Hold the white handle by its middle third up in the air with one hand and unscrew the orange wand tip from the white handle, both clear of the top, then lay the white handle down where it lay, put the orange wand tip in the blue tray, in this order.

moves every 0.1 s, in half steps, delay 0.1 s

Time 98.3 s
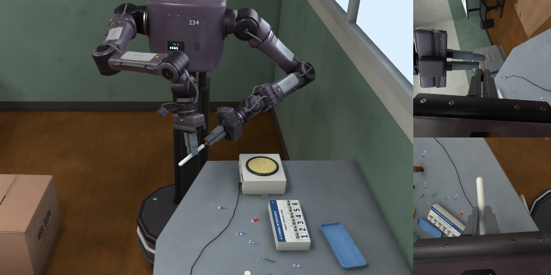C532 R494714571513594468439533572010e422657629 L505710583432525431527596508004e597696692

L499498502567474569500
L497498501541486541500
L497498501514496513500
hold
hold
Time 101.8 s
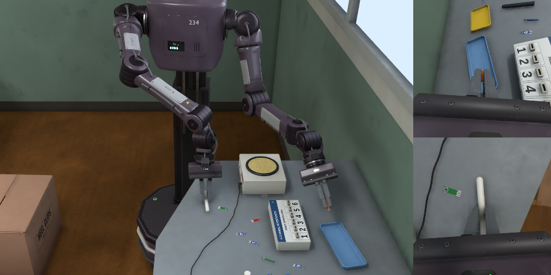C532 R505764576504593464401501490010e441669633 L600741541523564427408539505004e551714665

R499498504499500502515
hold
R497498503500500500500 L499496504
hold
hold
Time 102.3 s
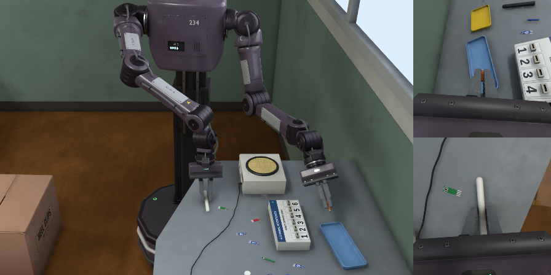C532 R505764576503593464401500490023e442669633 L600741541523564427408539505004e552714665

hold
R498488506 L505500497500496500500
R497468514 L520506490499488502500
R494448525501500498500 L523504489499488502500
R488432534502498494500 L512500496500494500500
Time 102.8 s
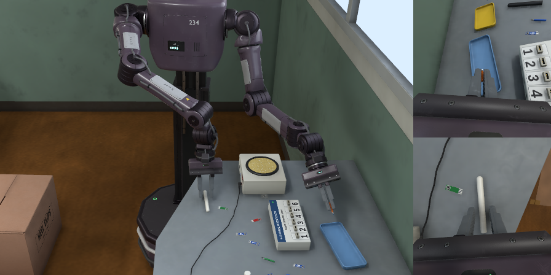C532 R505760578504593465401500490025e440667632 L603743539526564428408538500004e552713663

R482428540503496492500
R479432544505496491500
R480440540506496489500
R484452535505496491500
R488468523504498495500
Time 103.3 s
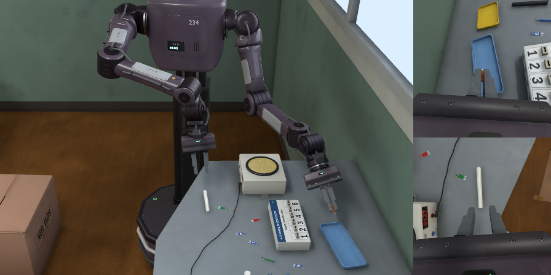C532 R500742588513594468401509486025e423660630 L604743539528564428408539499004e553713662

R494486511
R499496504
hold
hold
hold
hold
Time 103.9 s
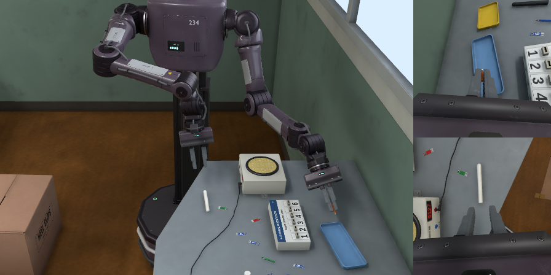C532 R499739590514594469402510486025e420658630 L604743538528564428408539499004e553713662

L496496501
hold
R497498503
L497498503
R497498501
L499500502
L506522496500498500500
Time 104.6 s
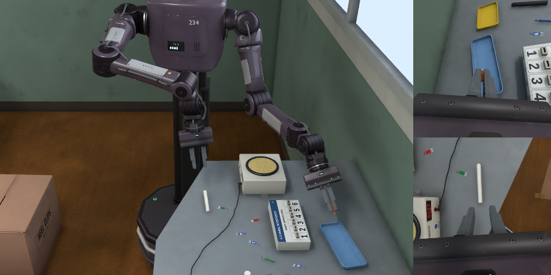C532 R499739590514594469401510486025e419658630 L603743538528564428408538499004e553713662

L512544489e515488482
L515554488e518484479
L515552488e515482475
L510542489e511482474
L503532491500498500500e509482473
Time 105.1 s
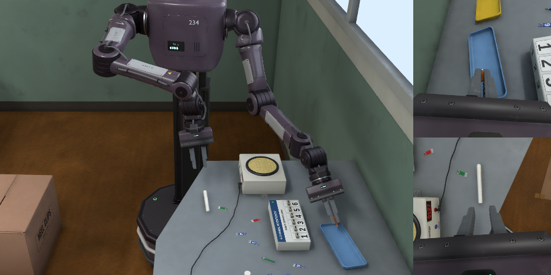C532 R499739589514594469401510486025e419658630 L607754535528564429408538498004e556710658

R497498503 L500520494
L501512496500500500510
L500506500
hold
hold
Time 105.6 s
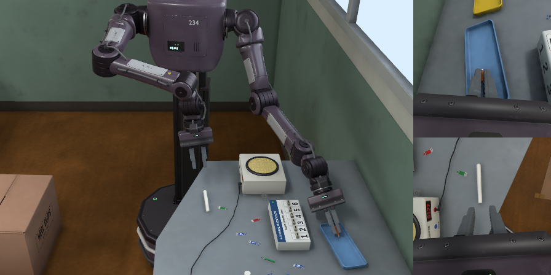C532 R499739590514594469401510486025e419658630 L608761533528564429408538498004e557707654

hold
hold
L493472515500500500516
L489446526
L486434535506500502500
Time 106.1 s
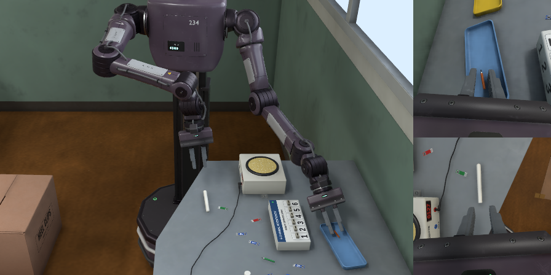C532 R499740590514594469401510486025e419658630 L607759534528565429408538498028e556709656

L483430537513500504500
L487434533515500505500e486502497
L488444530515500505500
L487454525513500504500
L489460520509500503500
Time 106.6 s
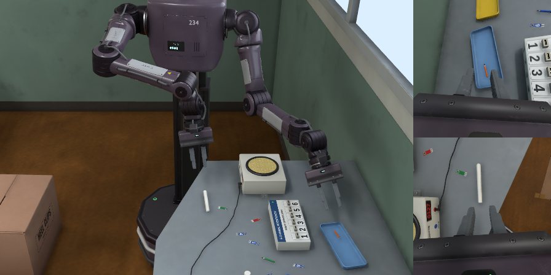C532 R499739590514594469401510486025e419658630 L604742543526572436406535501030e552712660

L494476513506500502500
hold
hold
L499498502
hold
hold
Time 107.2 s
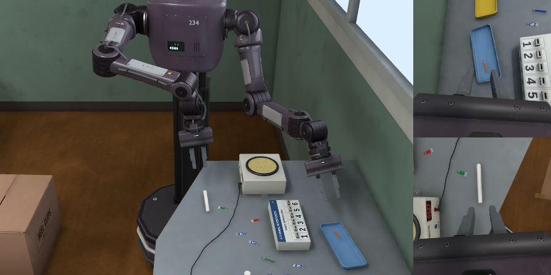C532 R499739590514594469402510486025e419658630 L603737545525576440406533503030e552712660

L499496504
hold
L499498502
L499498502
hold
hold
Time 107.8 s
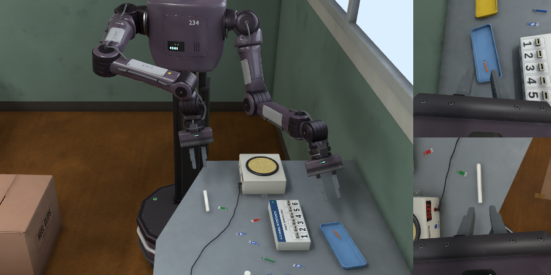C532 R499739590514594469401510486025e419658630 L603737545525576440406533503030e552712660

hold
hold
hold
hold
hold
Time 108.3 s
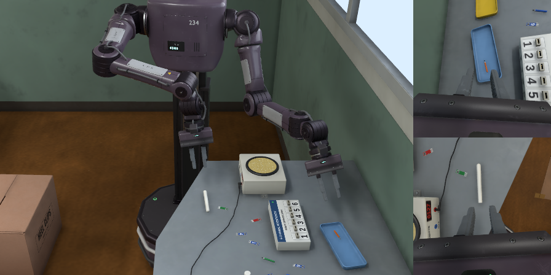C532 R499739590514594469401510486025e419658630 L603737545525576440406533503030e552712660

done
